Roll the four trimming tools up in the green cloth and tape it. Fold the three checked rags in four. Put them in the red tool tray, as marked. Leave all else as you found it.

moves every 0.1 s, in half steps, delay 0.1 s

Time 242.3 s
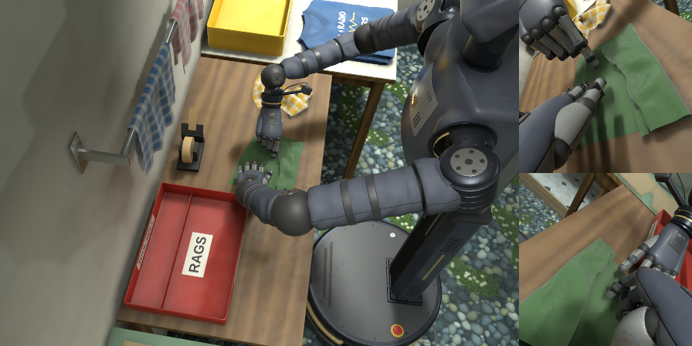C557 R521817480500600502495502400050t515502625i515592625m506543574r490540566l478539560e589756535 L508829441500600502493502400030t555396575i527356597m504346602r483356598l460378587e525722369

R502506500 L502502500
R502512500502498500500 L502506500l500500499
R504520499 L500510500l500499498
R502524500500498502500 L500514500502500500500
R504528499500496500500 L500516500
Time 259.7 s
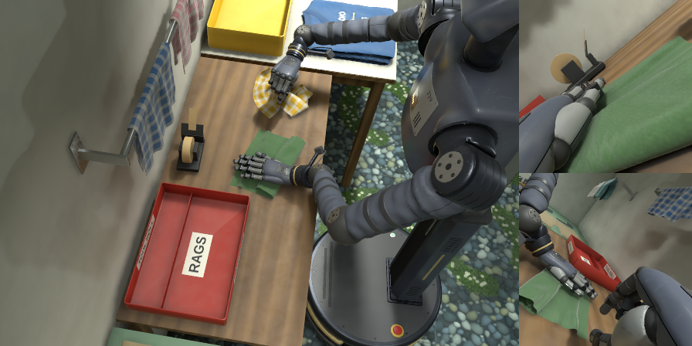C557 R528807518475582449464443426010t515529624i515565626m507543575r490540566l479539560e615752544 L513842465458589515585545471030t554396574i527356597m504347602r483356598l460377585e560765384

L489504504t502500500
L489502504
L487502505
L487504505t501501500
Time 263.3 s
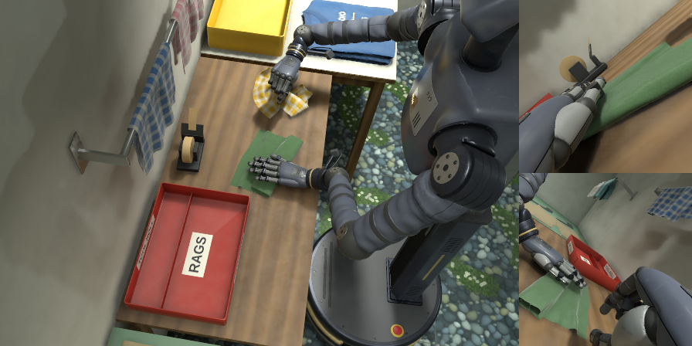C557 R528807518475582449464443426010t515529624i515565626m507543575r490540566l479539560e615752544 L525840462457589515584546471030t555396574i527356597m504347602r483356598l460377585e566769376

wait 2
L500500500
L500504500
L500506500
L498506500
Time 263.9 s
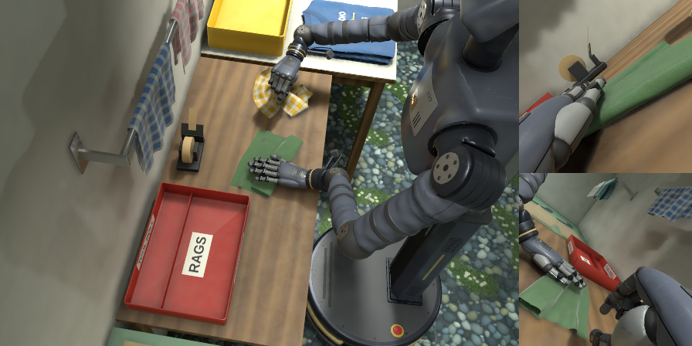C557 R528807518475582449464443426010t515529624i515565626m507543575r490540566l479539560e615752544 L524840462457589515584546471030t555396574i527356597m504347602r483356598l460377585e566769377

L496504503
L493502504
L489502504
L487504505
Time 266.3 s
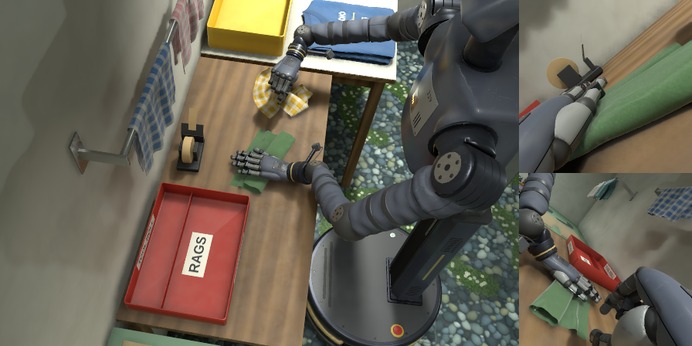C557 R528807518475582449464443426010t515529624i515565626m507543575r490540566l479539560e615752544 L511841469457589515584546471031t556397575i527356597m504347602r483356598l460377585e564766387

L487504507
L487504505t499500500
L486504503
L486504503t499500500
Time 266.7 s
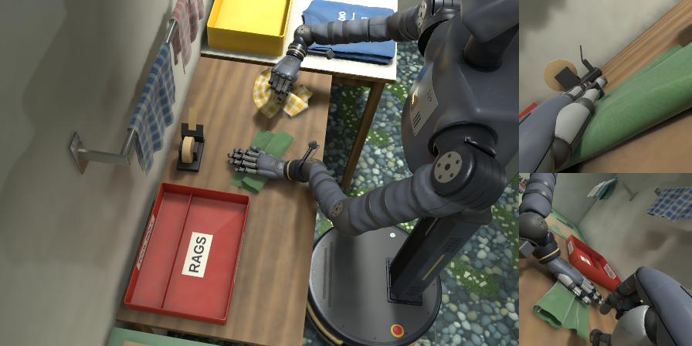C557 R528807518475582449464443426010t515529624i515565626m507543575r490540566l479539560e615752544 L508841470457589515584546471030t556396574i527356597m504347602r483356598l460377585e563765390

L487504505
L489504506
L489504504
L489504504
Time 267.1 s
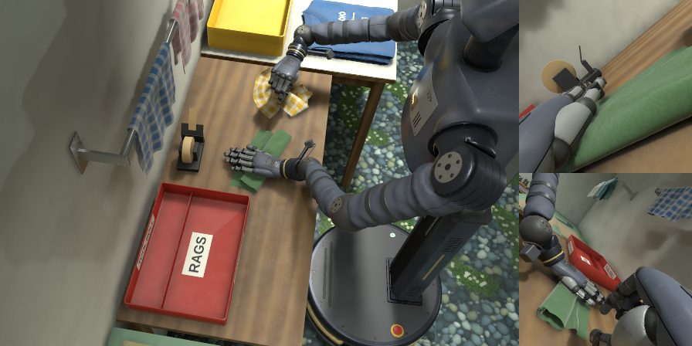C557 R528807518475582449464443426010t515529624i515565626m507543575r490540566l479539560e615752544 L505841472457589515584546471030t555396574i527356597m504347602r483356598l460377585e563764392

L487504505
L487504505
L487504505
L491504504
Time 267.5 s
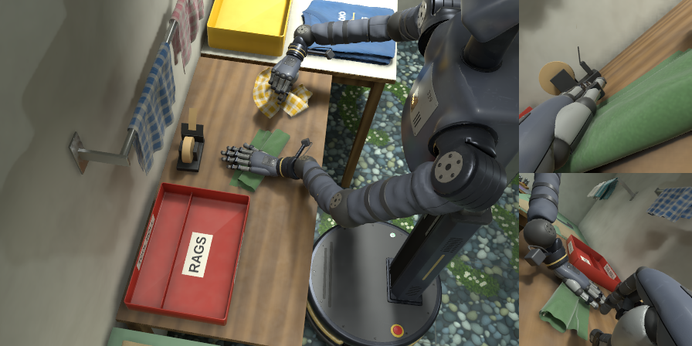C557 R528807518475582449464443426010t515529624i515565626m507543575r490540566l479539560e615752544 L503841473457589515584546471030t556396574i527356597m504347602r483356598l460377585e562763395

L494504501e490490512
L496504501t499500500
L496504499t499499500e488488513
L496504499t498499500
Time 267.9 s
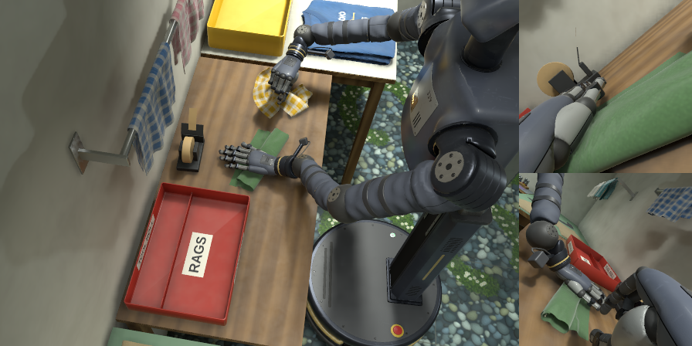C557 R528807518475582449464443426010t515529624i515565626m507543575r490540566l479539560e615752544 L501841474457589515584546471030t555396574i527356597m504347602r483356598l460377585e561762397

L492504502
Le496494511
hold
hold
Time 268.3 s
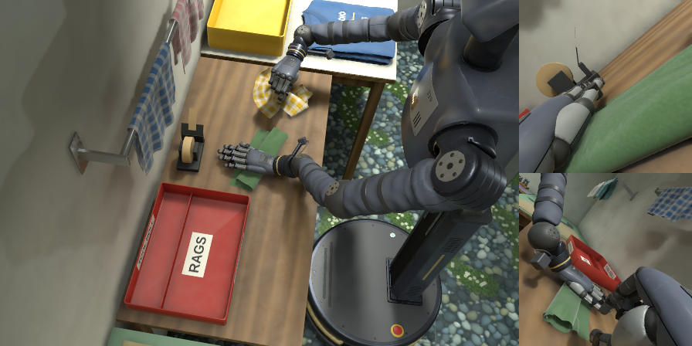C557 R528807518475582449464443426010t515529624i515565626m507543575r490540566l479539560e615752544 L500841474457589515584546471029t553395574i527356597m504347602r483356598l460377585e559760399

hold
hold
hold
hold
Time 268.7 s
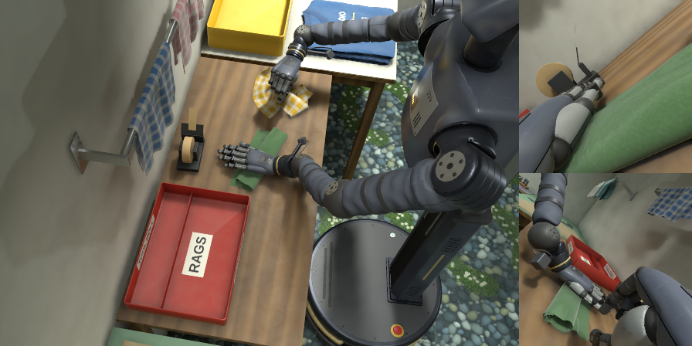C557 R528807518475582449464443426010t515529624i515565626m507543575r490540566l479539560e615752544 L500841474457589515584546471029t553395574i527356597m504347602r483356598l460377585e559760399

Rt504502501i500503500
Rt527514497i499526500m499501514r500499505l500500501
Rt546533485i500552492m496530546r498509535l499500516 Lt501501500
Rt545549469i508562479m495583543r494551554l492521540
Rt520555458i509545478m496600513r493595530l483565536
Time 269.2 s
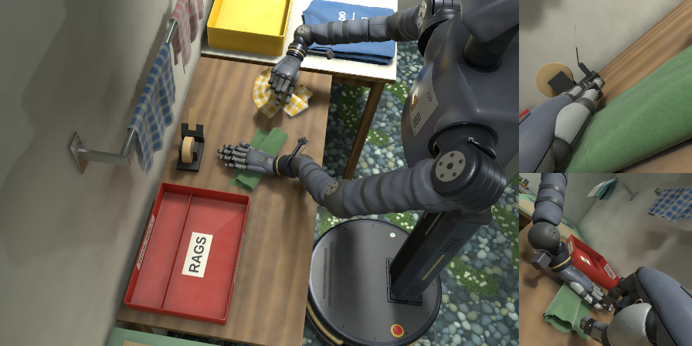C557 R528807518475582449464443426012t543542621i514592626m505546596r490538577l478538564e615752544 L500841474457589515584546471029t553395574i527356597m504347602r483356598l460377585e559760399

Rt495545463i509524483m502573484r494588499l481579509
Ri505510492r499549482l487559485 Lt499500500
Rt494510491i504507492m502510491r500515489l497524484 Lt498499500
Rt495504498i502505494m501506495r500508493l501507493 Lt497499500
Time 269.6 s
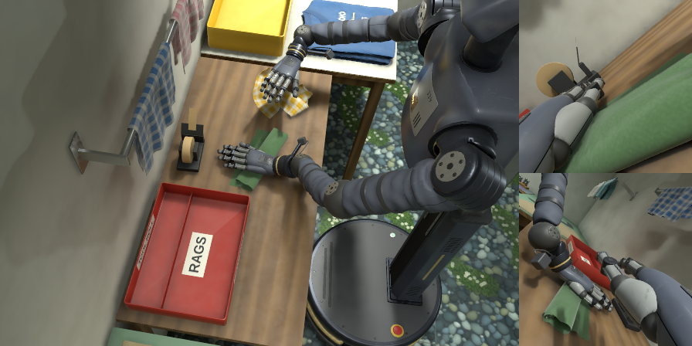C557 R528807518475582449464443426027t561600576i525638602m504646608r482636606l460616593e615752544 L500841474457589515584546471029t553396574i527356597m504347602r483356598l460377585e559760399

Rt496501500i501503496m500504496r500506494l501502497
R500500500498502500500m500503497r500505495l500502498 Lt499500500
R500500498500504500500r500502498 L500502498
R500500498500508498500m500501499 L502498498t501501500
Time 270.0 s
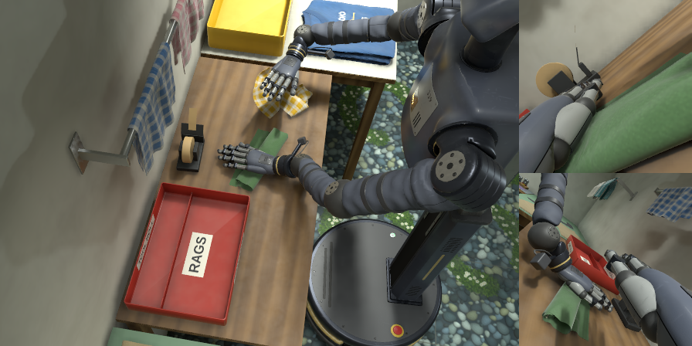C557 R528807518475582449464443427029t555604574i527643597m504653602r483645598l460622587e616753544 L500841474457589515584546471028t550395574i527356597m504347602r483356598l460377585e559760399

R499500496502516498500 L502492498498504500500e500506482
R500502492502522500500t500501500l500501498 L502486498e499508474
R500504488502526500500 L502480498500506500500t503500501e494504471
R499504486502530498500 L500476498500506500500t504500501e490502469
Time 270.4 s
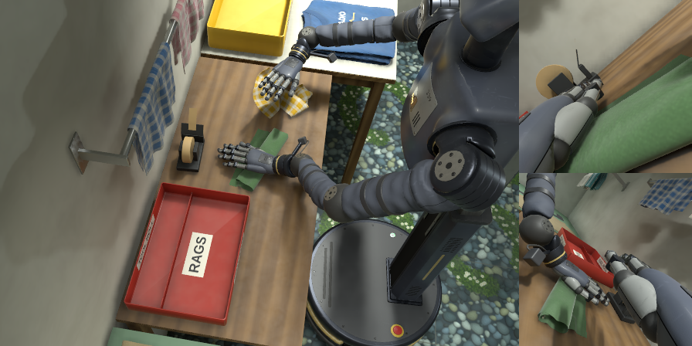C557 R527807518471583452456444430030t555604574i527643597m504653602r483645598l460623585e621753544 L501840474457589515584545469029t551396574i527356597m504347602r483356598l460377585e559761396

R500506488504532497500l500501499 L497478496500506498500t503501500e492502469
R499508486504532497500t501499500 L497478496500506498500e492502471
R497506486502530500500l500502498 L499478496500508500500t501500500
R497508484502530500500t500499500l500502498 L499476494500512500500
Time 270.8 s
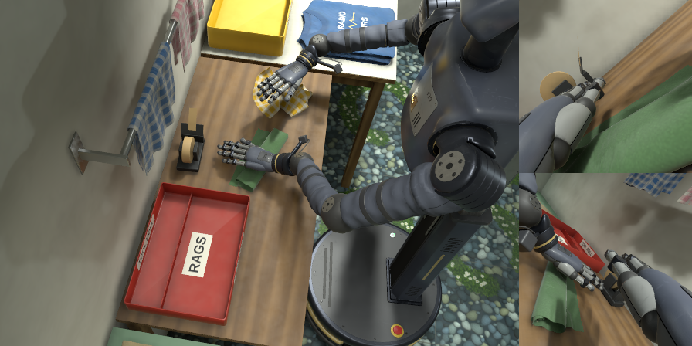C557 R527808515463584462440446441029t555604574i527643597m504653602r483645598l460623586e630753542 L500835473459590517583544465030t554396574i527356597m504347602r483356598l460377585e557761389

R497510484502530498500 L498478488500520498500
R494510483502532498500 L494478481500526498500
R492512481502532498500t499501500 L489476474500528498500t501500500
R494514481502530498500l500499500 L487476468500528498500
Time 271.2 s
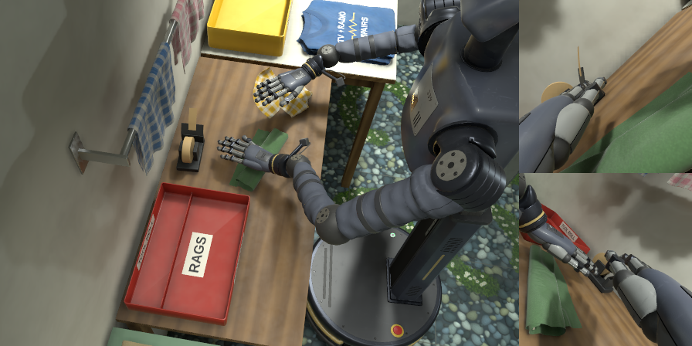C557 R525811512456585473426448458030t555603574i527643597m504653602r483645598l460624584e637754538 L500830471463590522576544452030t556396575i527356597m504347602r483356598l460377585e550758377

R492516481501530496500 L486476460498528498500t499500500
R492518479501530496500t501500500l500499501 L483478457498528498500t497499500e465462438
R489516478502530498500t501500500e461468549 L481478455500530498500e467460439
R492518479502532500500e450470545 L480478453500530498500t499499500e474462442
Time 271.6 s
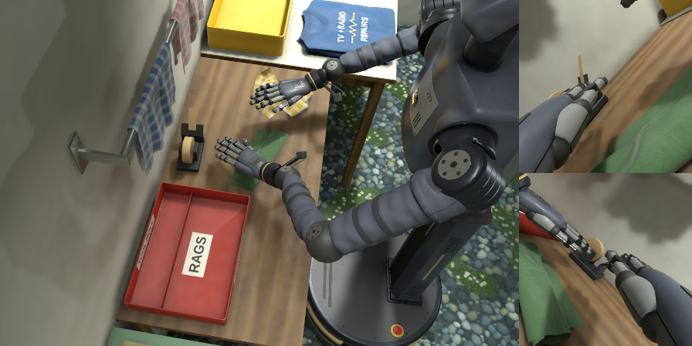C557 R524814508454587482417451473029t555604574i527643597m504653602r483645598l460623584e636752541 L497825464468591527567542439030t556396574i527356597m504347602r483356598l460377585e544753367

R494522483502532498500 L480476451500528498500t501500500
R494520483502530498500t501500500 L480476453500528498500
R496520480503530495500 L483478455500528498500t501500500
R498518480503530495500t501499500 L481478457500528498500t502501500
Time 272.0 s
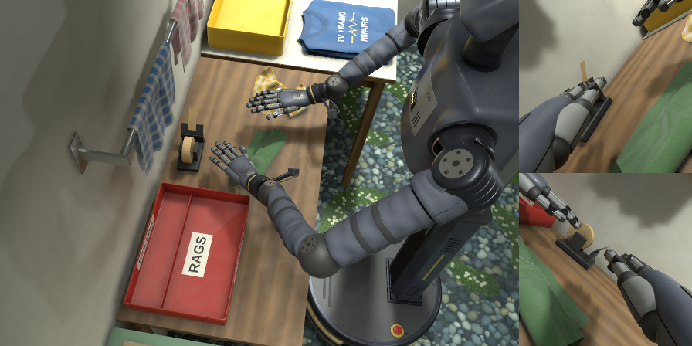C557 R522818505452588494413452492029t556604574i527643597m504653602r483645598l460623585e628750545 L493820454475591533552541425030t555396574i527356597m504347602r483356598l460377585e540745355

R498518480502524498500t499500500 L481478459498530498500
R500520480500520500500 L482478463498532498500
R498520482500518500500 L480480463498530498500t499499500
R500520482500518500500t497501500 L480480463500530498500
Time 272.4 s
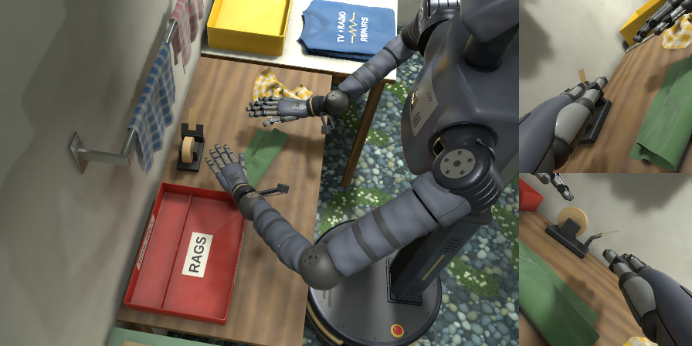C557 R522822501454589503412454508030t557603574i527643597m504653602r483645598l460623585e627757538 L490816445484592536535540415030t557397574i527356597m504347602r483356598l460377585e540742348

R500520482500518500500t500500501 L480480463500532500500e502502498
R502522479500520498500t501500500 L480480463498532500500e497500505
R502522481502520498500t501500500 L480482463498530498500
R504520481502518500500 L478480464498530498500
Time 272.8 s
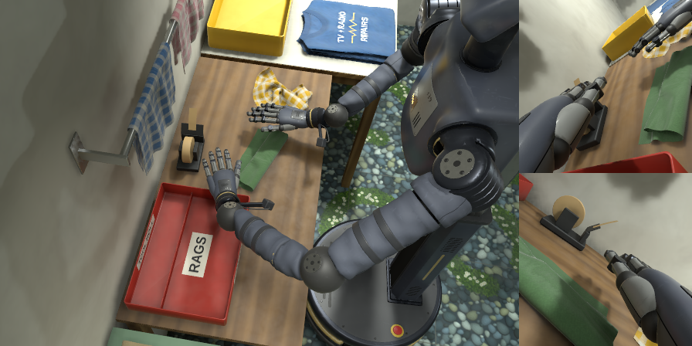C557 R522827497456589510414454522030t556604574i527643597m504653602r483645598l460623585e627765527 L485811436493592538512539409030t556396574i527356597m504347602r483356598l460377585e539741348

R506522480500518500500t499500500 L478482464498532498500
R506522480500518498500 L477482466498530498500
R505520483500516498500 L480482469498528498500
R503516485500514500500 L485486475498522498500
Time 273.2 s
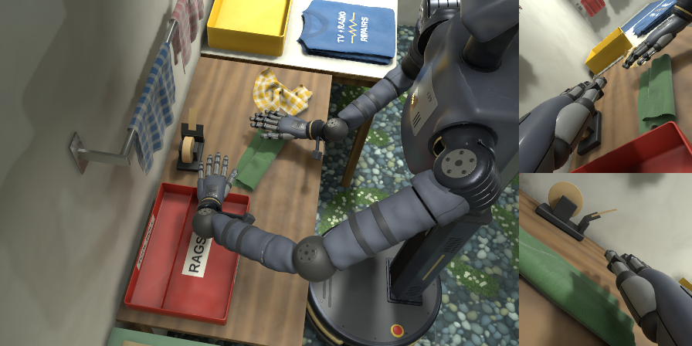C557 R523831493458589515417455532029t555604574i527643597m504653602r483645598l460623585e627769520 L481808429501593538494538408030t556396574i527356597m504347602r483356598l460377585e536738352

R502512489500510500500 L490490482500516500500
R501506494 L494494491500510500500
R502502498500502500500 L497496496
hold
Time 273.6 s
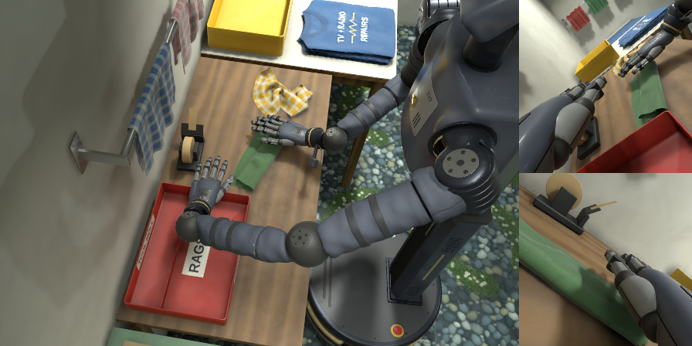C557 R524834491459589519419455538029t556604574i527643597m504653602r483645598l460623585e626771514 L479805425506593537482537409030t556396574i527356597m504347602r483356598l460377585e533736359

hold
R502506500
R502514502
R502520502
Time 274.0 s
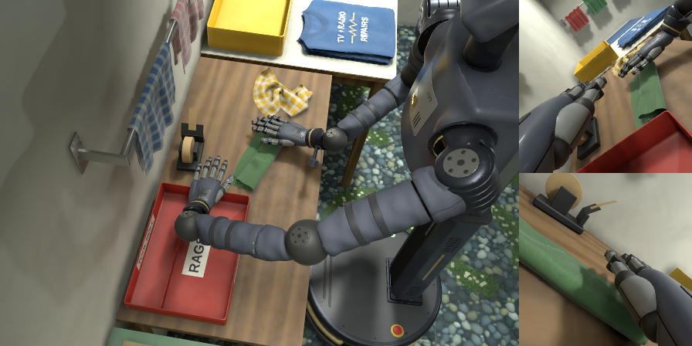C557 R524834491459589519419455538029t556604574i527643597m504653602r483645598l460623585e626771514 L479805425506593537482537409030t556396574i527356597m504347602r483356598l460377585e533736359

R502520502502498500500
R502518500
R502516500
R502510500
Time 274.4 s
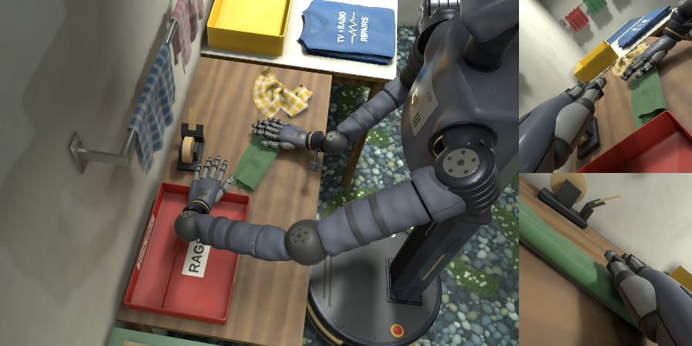C557 R524838491459589519419455537029t556604574i527643597m504653602r483645598l460623585e626772513 L479805425506593537482537409030t556396574i527356597m504347602r483356598l460377585e533736359

hold
hold
hold
R500504500
R500508500
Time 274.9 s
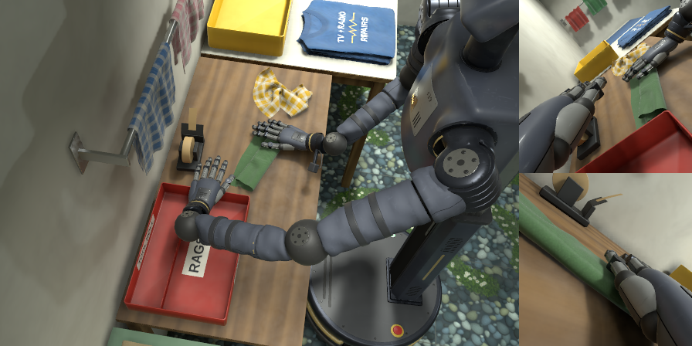C557 R525840491459589519419455537029t556604574i527643597m504653602r483645598l460623585e625772512 L479805425506593537482537409030t556396574i527356597m504347602r483356598l460377585e533736359

R498510500
R496510503
R493508504
R491508504
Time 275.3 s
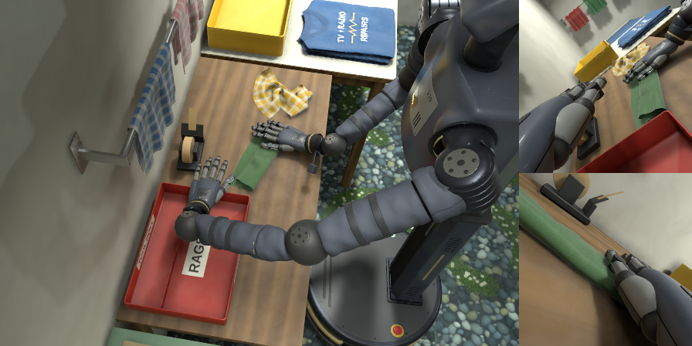C557 R524841491459589519419455538029t555604573i527643597m504653602r483645598l460623585e624772512 L479805425506593537482537409030t556396574i527356597m504347602r483356598l460377585e533736359

R489506504
R487506505t501499502
R487506505
R489506504
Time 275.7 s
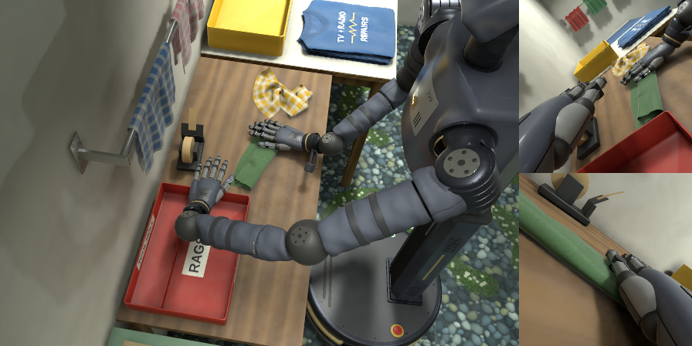C557 R521841492458589518419454538029t555605573i527643597m504653602r483645598l460623585e623772512 L479805425506593537482537409030t556396574i527356597m504347602r483356598l460377585e533736359

R489508506t501498502
R489508506t502498502
R489508506t502498502
R487506505
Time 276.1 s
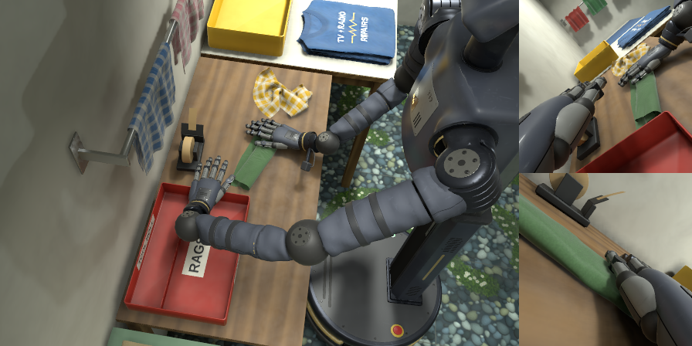C557 R519841493458589518419455538030t556604575i527643597m504653602r483645598l460623585e621773512 L479805425506593537482537409030t556396574i527356597m504347602r483356598l460377585e533736359

R487506505t501499501
R489506504
R489506504
R489506504t501499500
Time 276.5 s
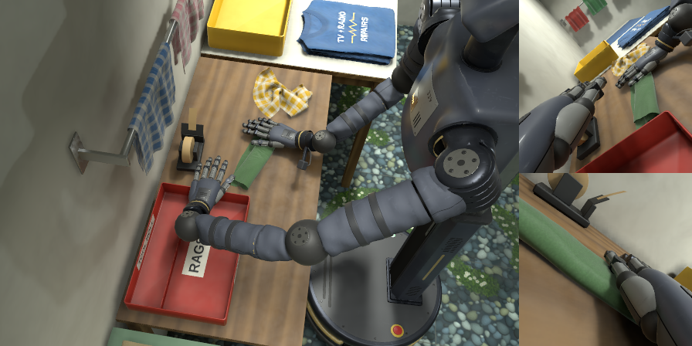C557 R516841494459589518419455538030t555604575i527643597m504653602r483645598l460623585e619773512 L479805425506593537482537409030t556396574i527356597m504347602r483356598l460377585e533736359

R487506505
R487506507t502499500
R487506507
R489508506
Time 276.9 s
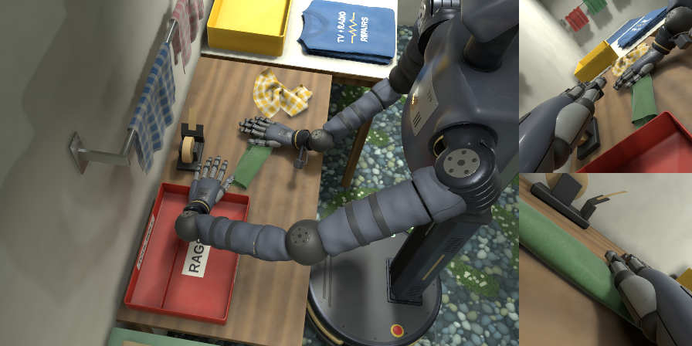C557 R514841495458589518419455538030t555604574i527643597m504653602r483645598l460623585e617773511 L479805425506593537482537409030t556396574i527356597m504347602r483356598l460377585e533736359

R489506504
R489506504
R487508505
R487506505
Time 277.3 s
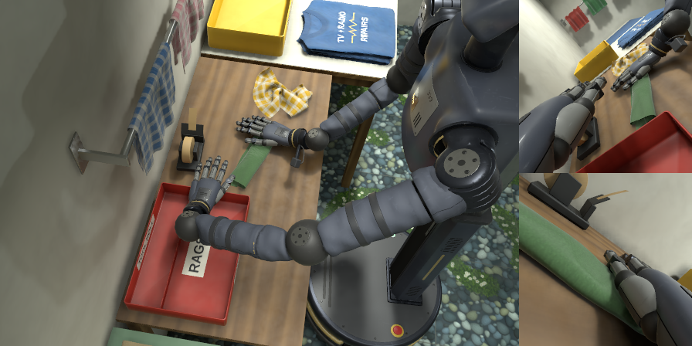C557 R511841496459589518419455538030t556603575i527643597m504653602r483645598l460623585e615773511 L479805425506593537482537409030t556396574i527356597m504347602r483356598l460377585e533736359

R489506504
R489506504
R489506504t501500500
R487506505t500500501
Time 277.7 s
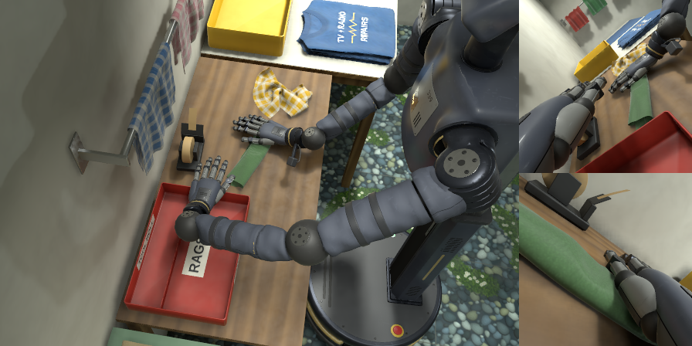C557 R508841497459589518419455538030t556603575i527643597m504653602r483645598l460623585e613773511 L479805425506593537482537409030t556396574i527356597m504347602r483356598l460377585e533736359

R487508505t499500500
R489506506
R489506506
R487506505
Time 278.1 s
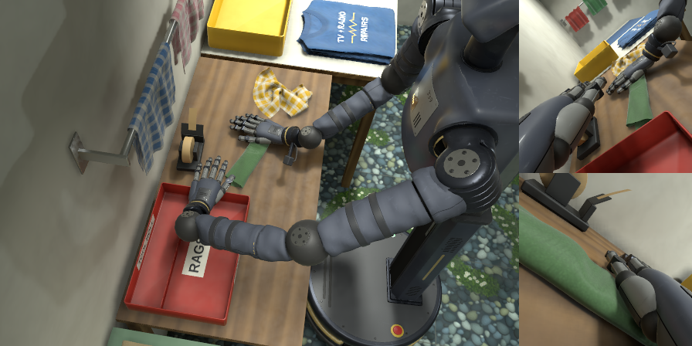C557 R506841498459589518419455538029t554604574i527643597m504653602r483645598l460623585e611773511 L479805425506593537482537409030t556396574i527356597m504347602r483356598l460377585e533736359

R487506505
R489506504
R489506504
R489506504t499500500
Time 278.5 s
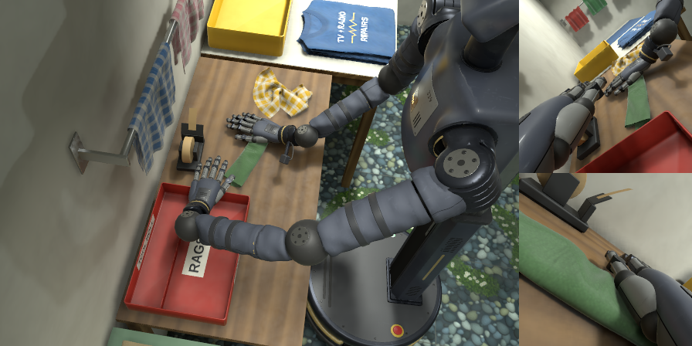C557 R503841499459589518419455538029t555604574i527643597m504653602r483645598l460623585e609773511 L479805425506593537482537409030t556396574i527356597m504347602r483356598l460377585e533736359

R487506505
R487506505t498501500
R487506505t498501500
R487506505t498501500
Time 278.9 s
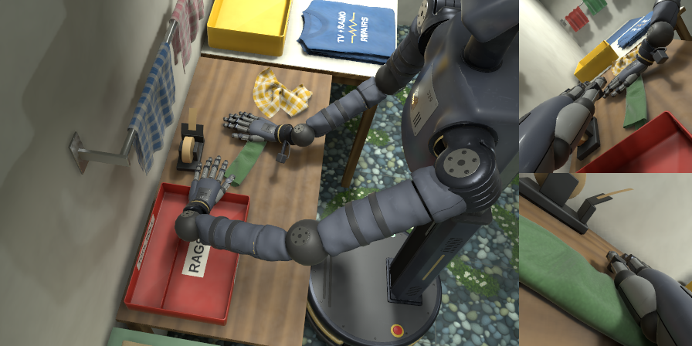C557 R500841500459589518419455538029t553605574i527643597m504653602r483645598l460623585e607773510 L479805425506593537482537409030t556396574i527356597m504347602r483356598l460377585e533736359

R487506507t499500500
R489506506
R489506506
R489506506
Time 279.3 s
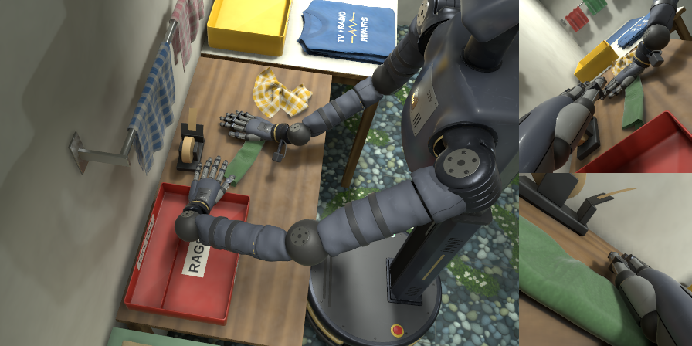C557 R498841501459589518419455538028t550605574i527643597m504653602r483645598l460623585e604773510 L479805425506593537482537409030t556396574i527356597m504347602r483356598l460377585e533736359

R489506504t500501500
R491506504
R493506504t501500500
Rt498500500
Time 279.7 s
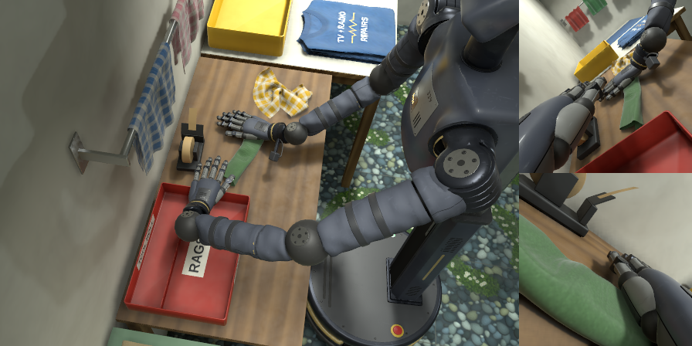C557 R495841501459589518419455538028t552606574i527643597m504653602r483645598l460623585e602773510 L479805425506593537482537409030t556396574i527356597m504347602r483356598l460377585e533736359

hold
R500504502t502499500
Rt504498500
L500502500
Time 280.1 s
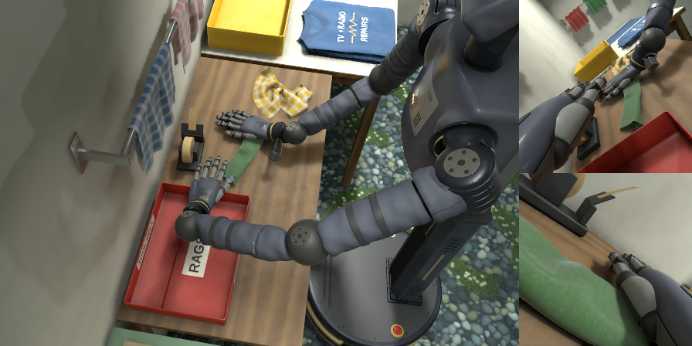C557 R495841502459589518419455538028t551605574i527643597m504653602r483645598l460623585e602773510 L479805425506593537482537409030t556396574i527356597m504347602r483356598l460377585e533736359

hold
Rt499500500
hold
R500498500500500500500
